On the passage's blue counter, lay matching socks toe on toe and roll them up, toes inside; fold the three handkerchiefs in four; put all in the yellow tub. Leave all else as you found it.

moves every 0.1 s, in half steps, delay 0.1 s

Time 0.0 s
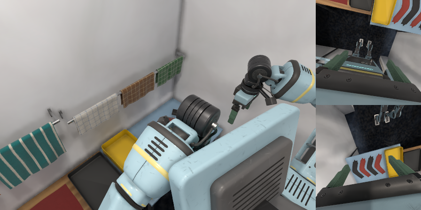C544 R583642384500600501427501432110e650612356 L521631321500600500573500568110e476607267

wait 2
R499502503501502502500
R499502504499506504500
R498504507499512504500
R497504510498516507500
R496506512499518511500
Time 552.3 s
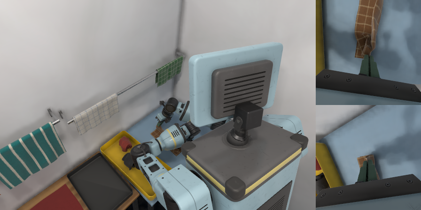C544 R507760470465594505575525561002e595719434 L540761429482597519578502563002e484709376

R522530522 L522530522
R522528520 L522528522
R522524520499500503500 L522526520
R522522520 L522522520
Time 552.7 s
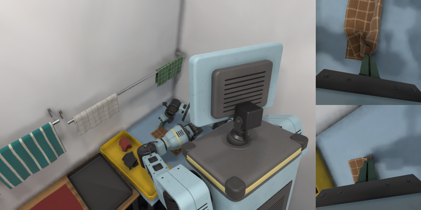C544 R511766474465594505575525561002e598721435 L544767433481596518577503563002e492711378

R522520520499500503500 L522518520
R519514519 L522512520
R519510519499500503500 L519510519
R519508519 L518508517
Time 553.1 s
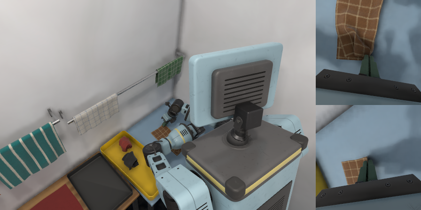C544 R516770478463593504575527561002e601722436 L549771438481596518578503563002e498712380

R518506517 L518506515
R516504516 L516504516
R513502514 L515502514
L509500508
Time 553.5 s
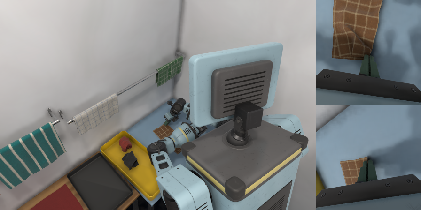C544 R520772482463593503575528560002e604722437 L553772441481596518578503563002e504712382

R501500504 L503500503
R500500500
hold
L500500500498500501510
L500500500498500501506
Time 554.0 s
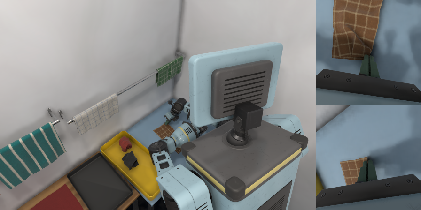C544 R520772483463593504575528561002e604722437 L553772442481596519578503563002e505711382

L499498498500500500504
hold
L497498499500500500508
L499496496
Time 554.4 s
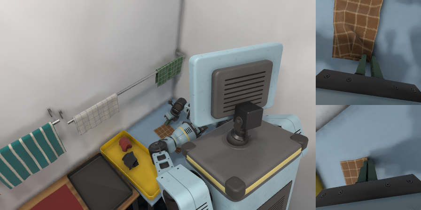C544 R520772483463593503575528560002e604722437 L553772442481597518578503563014e505711382

L498494494e492492503
Re494504496 L500492494
L502490493500500500503
L501488491
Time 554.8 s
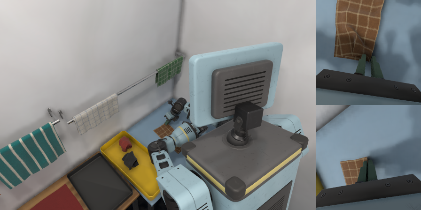C544 R520772483463593504575528560002e604722437 L553771441481597518578504563015e504710383

L499488492
L497490491
L494490489
L489490487
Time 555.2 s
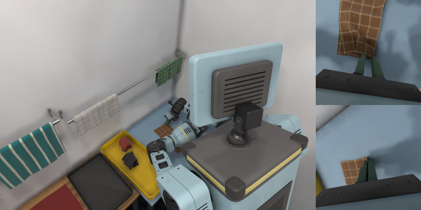C544 R520772483463593504575528560002e604723436 L553769439481597518578503563018e502710383

L489492487
L493496492
L497498497
hold
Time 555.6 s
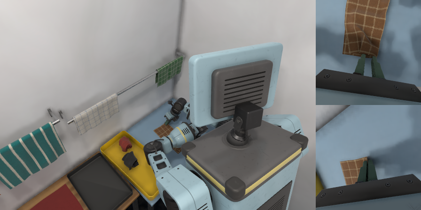C544 R520772483463593504575528560002e604723436 L551767436481597518578503563018e499710382

hold
L487504494500500500495
L473506490
L466508488500500500496
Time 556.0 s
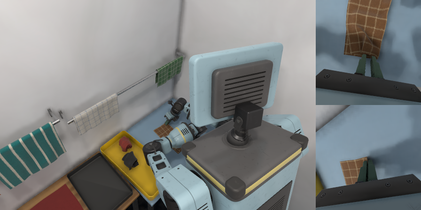C544 R520772483463593503575528560002e604723436 L549767435481597518578503563013e498710381

L471506489
L473508490500500500497
L478508493
L484508495500500500497
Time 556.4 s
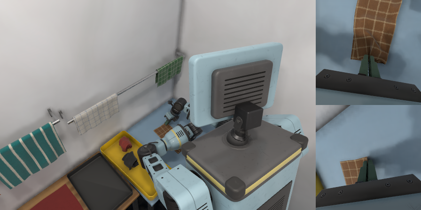C544 R520772483463593504575528560002e604723436 L544768433481597518578503563004e492712378

L488508496
L490510497
L493512498
L496512499
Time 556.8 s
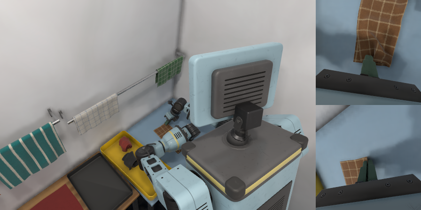C544 R520772483463593504575528560002e604723436 L541771432481597518578503563000e490712376

L497512499
L497510499e498498501
L497508499
L498504501
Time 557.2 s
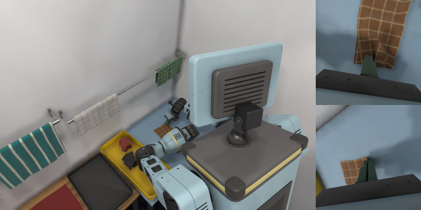C544 R520772483463593504575528560002e604723436 L540773432481596518578503563000e489713376

L500506500
hold
hold
L499502496
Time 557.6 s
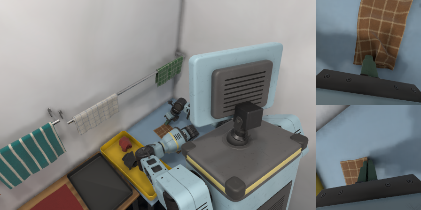C544 R520772483463593504575528560002e604723436 L540774432481596518578503563000e489713376

L496502495
L494500494
L493502492
L493502492
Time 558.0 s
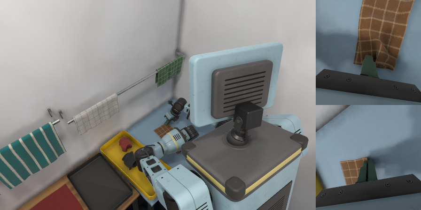C544 R520772483463593503575528560002e604723436 L539774431481596518578503563000e488713375

L494500494
L494502494
L494502494
L494500494
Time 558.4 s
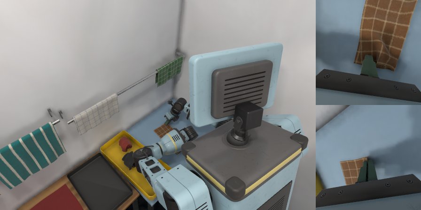C544 R520772483463593503575528560002e604723436 L538774430481596518578503563000e487714374

L494500494
L494502494
L496502493
hold
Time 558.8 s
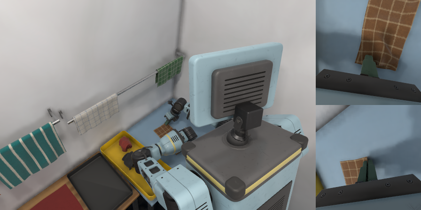C544 R520772483463593503575528560002e604723436 L536774428481596518578503563000e485714373

hold
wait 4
Re491504492
R498500501e486510484
Re482514479
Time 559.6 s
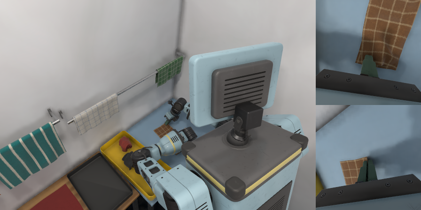C544 R520772483463593503575528560002e603723436 L536774428481596518578503563000e485714373

Re482514479
hold
hold
R500498500
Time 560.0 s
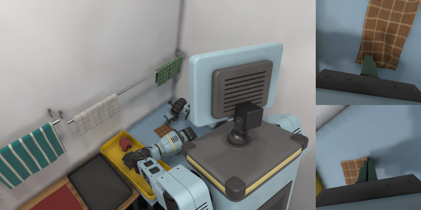C544 R520772483463593503575528560002e600725432 L536774428481596518578503563000e485714373

hold
R500500500
hold
R500500500500500500510 L498498501
R500500500500500500506 L497490499
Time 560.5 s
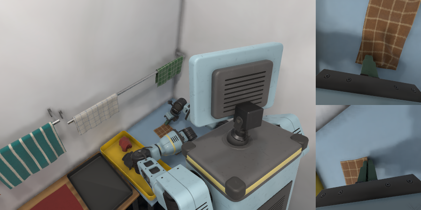C544 R520772483463593503575528560002e600725432 L536774428481596518578503563000e485714373

R501500502500500500512 L497484499
L500482500
R503498501500500500503 L499484498499506503506
R503494501 L499484496496518506500
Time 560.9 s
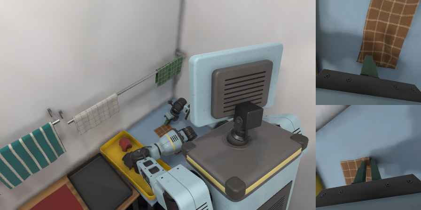C544 R520772483463593503575528560014e600725432 L536771428481596518578503563000e484713373

R503490501 L498484494492526509507
R504484501 L497482491493528511500e494476513
R506482500500500500504 L497482486493528511505e491476511
R506482498 L497484484492530509500e490480508
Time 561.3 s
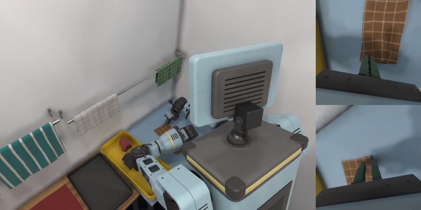C544 R521770483463593504575528560016e601725433 L536768426479596518587510549004e483709375

R505482496 L498484482492530509500e491482505
R508482493501500497500 L498482482493528511500e491480505
R513482487501500497504 L497482480493528511505
R517484482501500497500 L499484479492528509500
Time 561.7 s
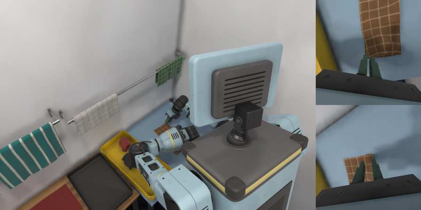C544 R523765482463593504575527561020e603725433 L535764423475595518594519529008e481705376

R522484478503500497500 L499486479492528509500
R525482475503500497500 L499488479493528511500
R526482472501500496504 L500490481493528511504
R528484471501500496500e521518489 L502490482494528508500
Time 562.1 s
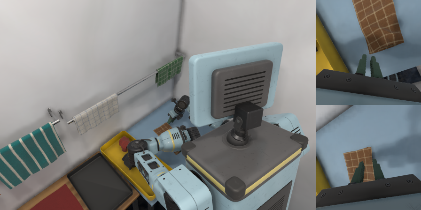C544 R527762478465594506575524561024e608729432 L535761418472594519596527507013e480702377

R528488471501500497500e527516491 L504492486494528508503
R528494471501500497500e536510500 L504496486492528509500
R528496471503500497503e539504504 L507498489495528510500
R528500469 L506498492499524511500
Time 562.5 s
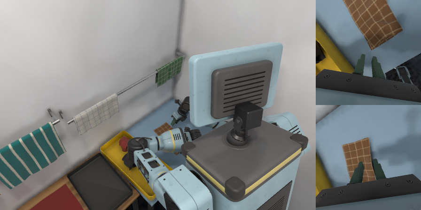C544 R532759472467594507576522561028e614732431 L535759415471593520594532488020e480699379

R527500468501500497500 L506498494501522510505
R528504465501500496500 L506502492503522509500
R528502463503498495500e532508495 L506502494503522509500
R529502461 L506500494503522509500
